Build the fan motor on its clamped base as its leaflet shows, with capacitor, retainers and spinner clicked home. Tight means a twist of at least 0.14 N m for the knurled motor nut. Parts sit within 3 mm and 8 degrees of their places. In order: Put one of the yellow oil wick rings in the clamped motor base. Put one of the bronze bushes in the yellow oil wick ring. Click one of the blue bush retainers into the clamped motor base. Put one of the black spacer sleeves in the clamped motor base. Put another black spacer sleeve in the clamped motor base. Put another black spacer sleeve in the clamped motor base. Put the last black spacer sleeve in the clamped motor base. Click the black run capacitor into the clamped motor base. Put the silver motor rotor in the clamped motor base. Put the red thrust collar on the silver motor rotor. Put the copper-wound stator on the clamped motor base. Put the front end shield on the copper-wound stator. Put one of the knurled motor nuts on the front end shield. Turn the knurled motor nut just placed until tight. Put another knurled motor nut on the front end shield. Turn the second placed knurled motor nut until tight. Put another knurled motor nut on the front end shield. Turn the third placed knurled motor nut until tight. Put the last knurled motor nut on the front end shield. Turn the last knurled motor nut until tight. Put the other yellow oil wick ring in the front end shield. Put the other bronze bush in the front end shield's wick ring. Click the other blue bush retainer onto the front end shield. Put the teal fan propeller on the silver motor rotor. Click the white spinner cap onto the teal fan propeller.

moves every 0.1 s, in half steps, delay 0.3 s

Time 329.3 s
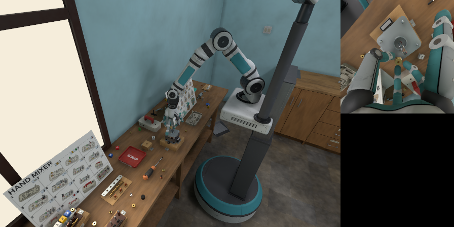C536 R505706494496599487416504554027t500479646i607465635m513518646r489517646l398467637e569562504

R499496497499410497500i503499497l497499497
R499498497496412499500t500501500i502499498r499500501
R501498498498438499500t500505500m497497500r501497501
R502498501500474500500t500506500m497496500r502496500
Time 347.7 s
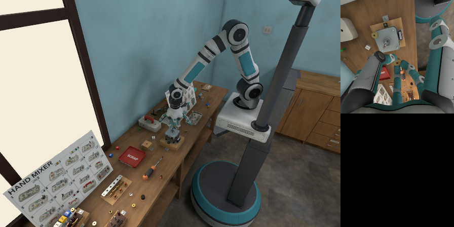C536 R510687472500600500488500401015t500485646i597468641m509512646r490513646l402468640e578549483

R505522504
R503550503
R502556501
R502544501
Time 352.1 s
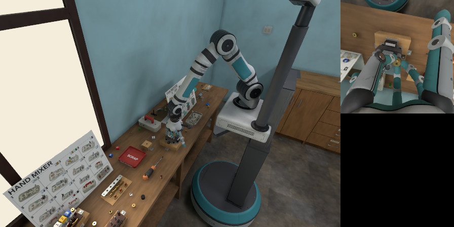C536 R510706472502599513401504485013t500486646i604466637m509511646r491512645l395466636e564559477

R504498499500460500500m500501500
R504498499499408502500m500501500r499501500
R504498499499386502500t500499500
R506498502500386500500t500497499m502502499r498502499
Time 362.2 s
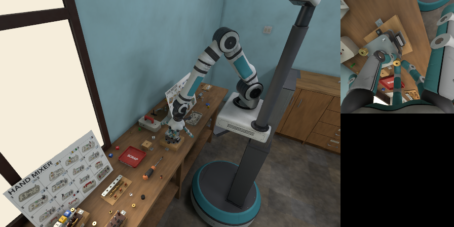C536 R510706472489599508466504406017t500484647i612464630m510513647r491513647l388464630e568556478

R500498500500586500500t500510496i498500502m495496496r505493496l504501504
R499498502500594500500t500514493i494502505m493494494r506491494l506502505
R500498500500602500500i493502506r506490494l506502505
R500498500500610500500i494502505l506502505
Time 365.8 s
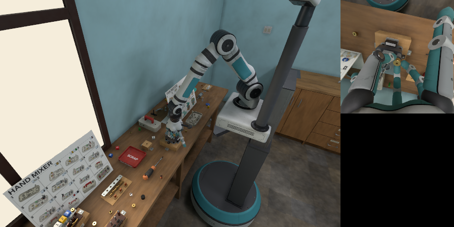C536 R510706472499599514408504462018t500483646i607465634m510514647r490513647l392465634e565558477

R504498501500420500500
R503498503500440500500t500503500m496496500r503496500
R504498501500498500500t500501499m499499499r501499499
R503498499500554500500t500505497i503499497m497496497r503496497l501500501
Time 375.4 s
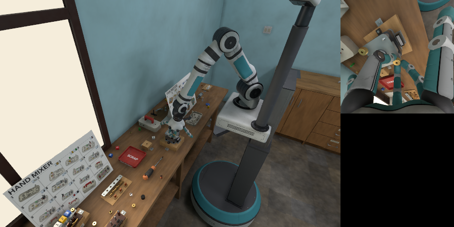C536 R510706472490599509452503412014t500484646i609465633m509511646r492512646l388464629e567556478

R500498500500612500500i494502505l506502505
R499498502500614500500i494502504l506502504
R501498503500594500500t500504498i499500501m497497498r503496498l502500501
R502498501500556500500t500500499i503499497m501500500r501500500l497499497
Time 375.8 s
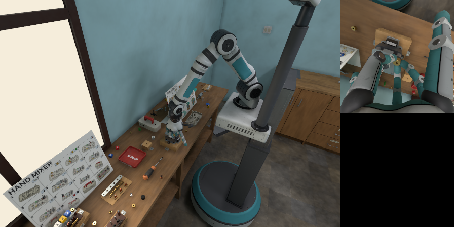C536 R510706472501599514404504473013t500485646i603467638m509511646r491512646l395466635e565558477

R504498501500524500500t500499500r500501500
R504498501500508500500m500501500r499501500
Rt500499500i502499498m500501500
Ri502499498l499500500
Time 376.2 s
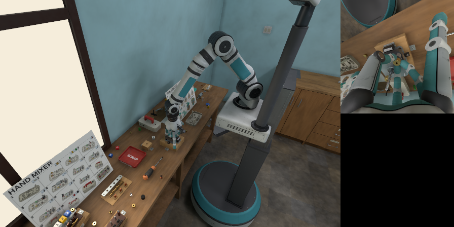C536 R510706472508599511405504530015t500484646i602467639m510512647r491513647l397467636e562560478

Rt500495500i505498496m503504500r497503500l499500500
Ri506498495m503506499l497499498
Ri513496489r497503500l495498496
Rm501503500l495498496
R502498501499482502500t500501500i512496490m499500500r501499499l496498496
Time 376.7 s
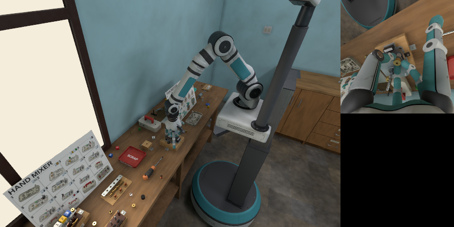C536 R510706472509599511405505532021t500481646i599468641m512514647r489515647l394466634e562560478

R504498499499436502500t500504498i507498494m497497499r503496498l499500500
R504498499500398500500t500501500i506498495m499499500r500499500l498499499
R504496499500386500500t500501500r501499500
R504498501499388502500t500498501m501501501r499502501
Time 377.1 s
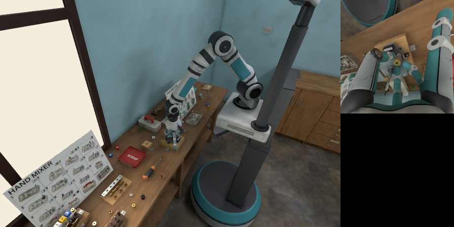C536 R510706472507599512402504520026t500479646i609465633m513518646r488517646l389464630e562560478

R504498501499392502500t500499501
R504498501502400501500t500500501m500500501r500499501
R504498501502410501500t500504500m498497500r502496500l499500499
R506498502500418500500t500505500m497496500r503496500
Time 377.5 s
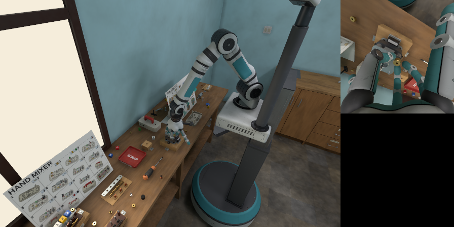C536 R510706472495599512421504439024t500480646i611464631m512517646r489516646l388463630e565558477

R503496503500434500500t500505500m497496500r503496500
R501498503500490500500t500505500m497496500r503496500
R501498498500548500500t500501500m497496500r501500500
R501498498500576500500t500502499m499498499r502497498
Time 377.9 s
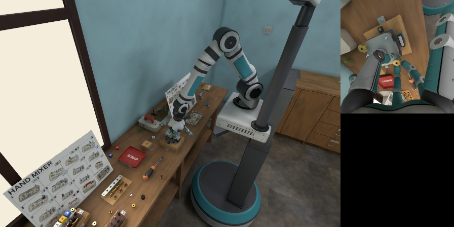C536 R510706472488599507477504403018t500483647i611464631m510514647r490513647l389464631e568556478

R500500500500588500500t500507496i500500499m496496497r504494496l500500499
R500498500500596500500t500511494i497501503m494494495r506492495l503501503
R500498500500606500500t500512493i494502505m493493494r506491494l506502505
R500498500499612502500i494502505l506502505
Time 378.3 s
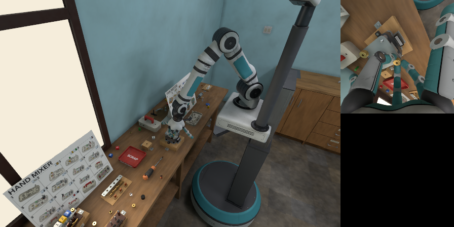C536 R510706472492599511444504417015t500484647i611464631m510512647r491513647l389464631e567556478

R500498500500614500500i494502505l506502504
R501498503500606500500t500508496i497501502m496496497r504494497l503501502
R501496503500572500500t500502499i501500499m499499499r501498499l498499499
R502496501500524500500t500499500i504499497m501500500r500501500l496499497
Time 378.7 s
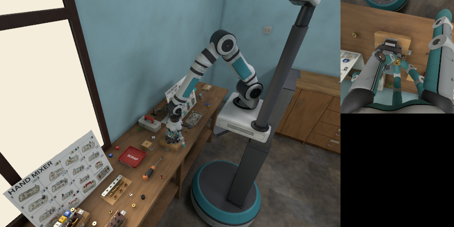C536 R510706472502599513401504485013t500486646i605466636m509512646r491512647l396466637e564559477

R504498499500458500500i504499497
R504498499500406500500t500499500i505498496m500501500r500501500
R504498499499388502500t500499500m500501500r500501500
R506498500499386502500t500497500m502503500r499502499
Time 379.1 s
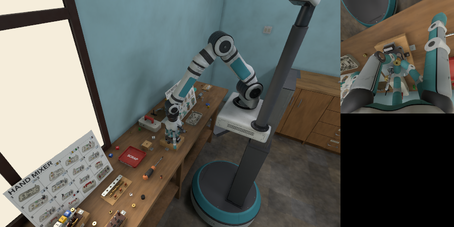C536 R510706472507599512403504522016t500484647i603467638m510512647r491513647l396466636e562560478

R506498502500392500500t500496499r498503499
R504498501500400500500t500501500i506498495m499500500r501498500l494498495
R502498501500410500500t500505500i507498494m497496500r503496500l493497493
R503498503500418500500t500505500m497496500
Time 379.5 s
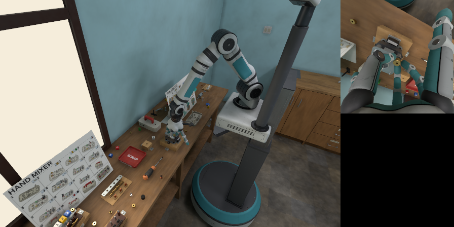C536 R510706472496599513419504442020t500482647i606465635m511514646r490514647l395466636e565558477

R503498503499424502500t500501500m497496500r503495500
R504498501499472502500t500502499m499498499r501498499l498500499
R502498501500534500500t500506497i499500501m497495497r504496497l500500501
R501498498500570500500t500510495i496501504m495492495r507493494l504502504
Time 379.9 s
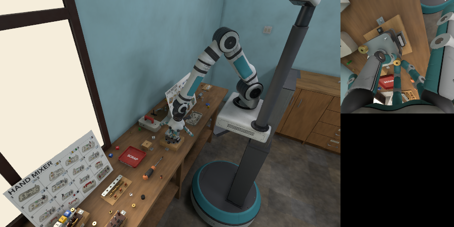C536 R510706472489599507473504404016t500484647i612464630m509513647r491512647l389463630e567556478

R501498498500586500500t500511494i493502506m493492494r507491494l506502505
R502498501500594500500t500512494i493503506l506502505
R502496501500602500500i494502505l506502505
R500496500500610500500i494502505l506502505
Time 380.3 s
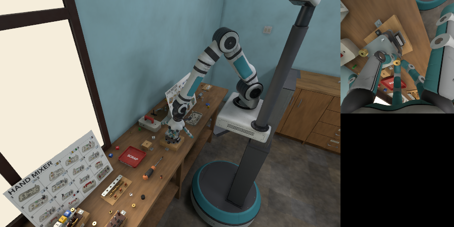C536 R510706472491599510448504415013t500485647i610464632m509511647r492511647l390464631e567556478

R500498500500614500500i494502504m493492494r507491494l506502505
R500498500500612500500t500509495i497501502m494493495r506492495l505501503
R502496501500582500500t500504498i501500499m497497498r503497498l501500500
R502496501498542499500t500499500i504499497m501500500r500501500l496499497
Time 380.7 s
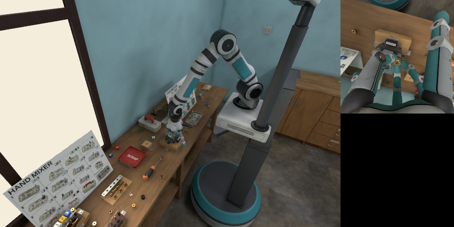C536 R510706472501599514402504479013t500485647i602467638m509511647r492512647l397467637e565558477

R502498501498480499500m501500500
R504498499500418500500t500499500m500501500
R506498500501388503500m500501500r499501500
R506498502499384502500t500498500m501502500r499502500
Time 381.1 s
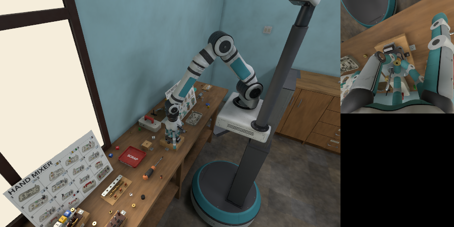C536 R510706472508599511404504526016t500484647i602467638m510512647r491513648l397467637e562560478

R504498501500390500500t500495499i503499498m503504499r497504499l498499499
R504498501500396500500i506498495l496498496
R504498501500404500500t500505500i509497492m497496500r504495499l493498494
R504498501500416500500t500504501m497497501r503496500
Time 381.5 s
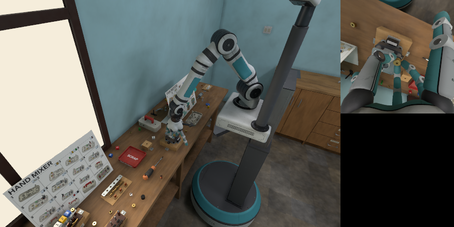C536 R510706472496599513415504447019t500482647i603467637m510514647r490514648l395466636e565558477

R504498501499422502500t500505500m497496500r503495500
R504496501499458502500t500501499m497496499r503495499l497499497
R502496501500522500500m496495499r502497499
R500498500500566500500t500503499m499498499
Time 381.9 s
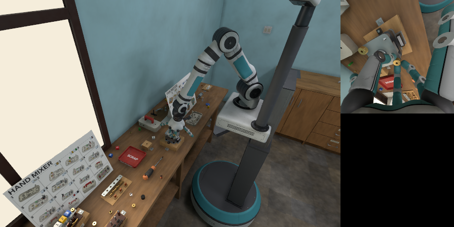C536 R510706472489599507470504405017t500483647i612464630m510513647r491513647l389464631e567556478

R500498500500584500500t500508496i497501503m496496496r504495496l501500500
R502498501500592500500t500512494i494502505m494494494r505492494l503501503
R500498500500600500500t500512494m493493494r506491494l506502505
R500498500500608500500i494502505l506502505
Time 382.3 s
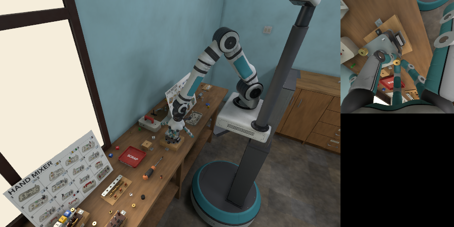C536 R510706472490599509451503413015t500483647i613464629m510511647r491512647l389464631e567556478

R500498500500614500500i494502505l506502504
R499498502500614500500t500510495i494502504l505501503
R501496503500590500500t500505498i499500501m497497498r503496498l501500500
R502496501500552500500t500499500i504499497m501500500r501500500l496499497
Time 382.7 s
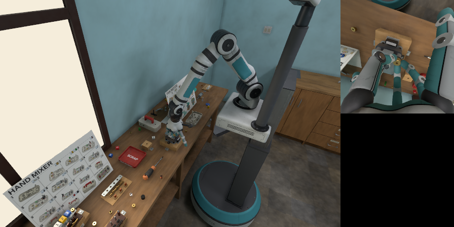C536 R510706472500599514403504475013t500485646i606466635m509511646r491512647l396466637e565558477

R502498501500492500500r499500500
R504498499500428500500m500500499r499500499
R506498500500392500500t500500499m500501499r499501499l499500500
R506498500500384500500t500498500m501502500
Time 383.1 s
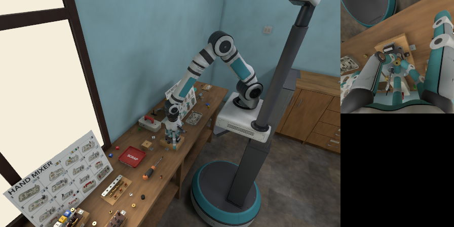C536 R510706472508599512404504527016t500484647i605466636m510512647r491513647l397467637e562560477

R504498501500390500500t500496499m503504500r499504499
R504498501500398500500t500496500r498503500
R504498501499404502500t500503500i506498495m498499500r502498500l492497493
R504498501499414502500
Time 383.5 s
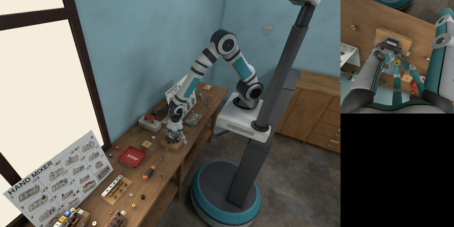C536 R510706472497599514413504451019t500483647i607466634m511514646r490514647l395466636e565558477

R503498503500422500500t500505500r503496500
R503498503500442500500t500500499m498496500r503496500
R502498501500502500500t500499500m498496501r503495500
R503498499500556500500t500503499m499498499r502497498
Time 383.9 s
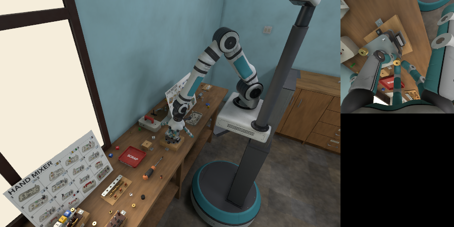C536 R510706472489599508466504406018t500483647i612464630m510514646r491513647l389464631e567556478

R503498499500580500500t500508497i497500502m497496497r504495496l502500501
R502498501500590500500t500513494i494502505m495494494r505492494l505502505
R500498500500598500500i494502505r505491494l508502506
R500498500500606500500i494502505m494493495r505490494l507502505
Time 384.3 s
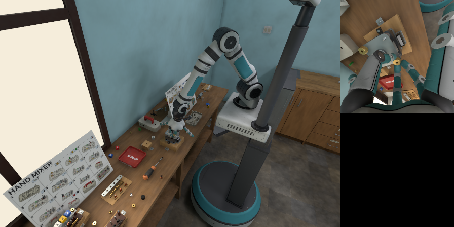C536 R510706472490599509455504411015t500483647i613464629m510512647r492512648l388464630e567556478

R500498500500612500500i494502505l506502505
R500498500500614500500t500511494i494502505l506502504
R500496500500600500500t500507497i498501502m497496498r503494497l503501502
R502496501500564500500t500501500i502499498m500499500r501499500l498499498
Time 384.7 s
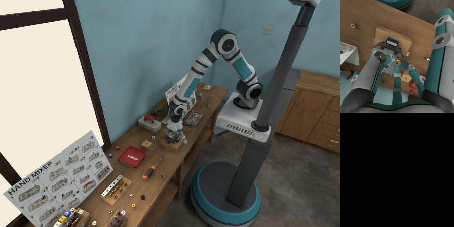C536 R510706472500599514405504468014t500485646i606466635m509512646r492512647l397466637e565558477

R502498501500530500500t500499500i504499497m501500500r500501500
R502498501499510502500m501500499
Rt500499499m501501499
R504498501500500500500r499501499
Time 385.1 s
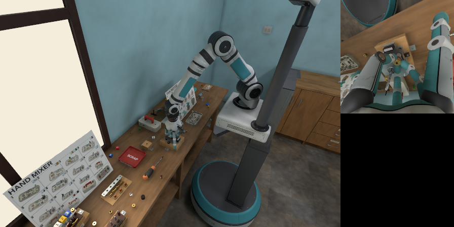C536 R510706472508599512405504530015t500484647i603467637m510513647r491513648l399467639e562560477

Rt500496499m502504500r497503499
Rt500495500i503499497m503505501r495505499l496499497
Ri504498496m502504501r496504500l493498495
R502498501500478500500t500499500i505498495m500500501r499501500l492498494
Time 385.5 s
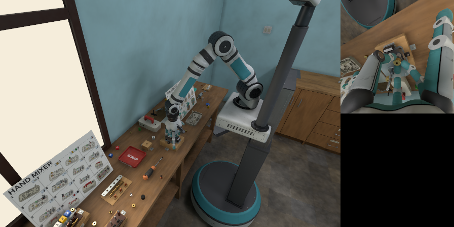C536 R510706472508599511405504532018t500483646i606466635m511514646r491514647l397466637e562560478

R504498499500430500500t500501500i504498496l495498495
R504498499500396500500l497499497
R504498501499386502500
R504498501499388502500i501500499
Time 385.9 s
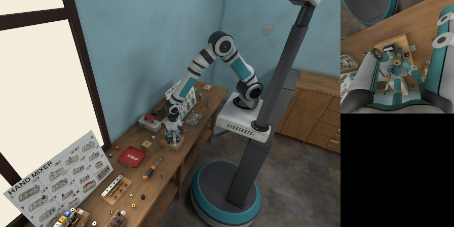C536 R510706472507599512402504518027t500479646i610464631m513517647r487518646l389464631e562560477

R506498502500394500500l496499496
R504498501500400500500t500502500m498498499r501499500l497499497
R504496501500410500500t500505500m497495499r502496500
R506498502500420500500m497496500
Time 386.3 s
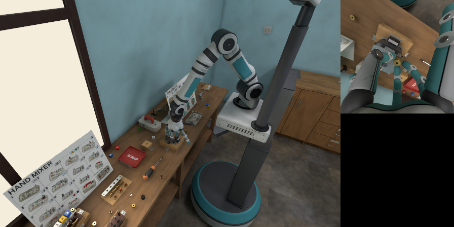C536 R510706472495599513422504437025t500480646i612463629m512516647r488517646l390464632e565558477

R503498503500438500500t500505500m497496500r503496500
R502498501500496500500t500499500m497496500r503496500
R501498498499552502500t500499500m500500499r503496500
R501498498500578500500t500504498i500500501m498497498r501498499
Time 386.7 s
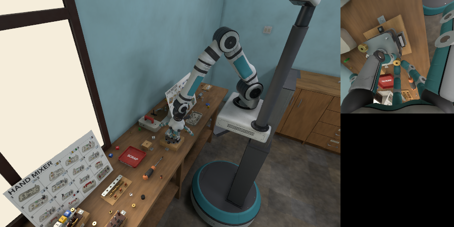C536 R511706472488599507477504403017t500484647i612464629m509513647r489514646l390464632e568556479

R500498500500590500500t500510496i497501503m495495497r502497497l500501500
R499498502500598500500t500513493i494502505m494492495r503493495l503501503
R499498502500606500500i494502505r503491495l506502505
R499498502500612500500t500511494i494502505m494492495l506502505
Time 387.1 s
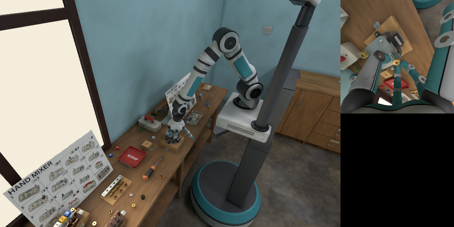C536 R510706472492599510442504419015t500484647i613463629m509511646r492513647l390464632e567556478

R499498502500614500500i494502505r502490495l505502504
R501498503500602500500t500507497i497501502m496495497r501494497l502501502
R501498503500568500500t500502499i502499498m499499499r500499499l498499499
R503498503500518500500t500500499i504499497m501500500r500501500l497499497
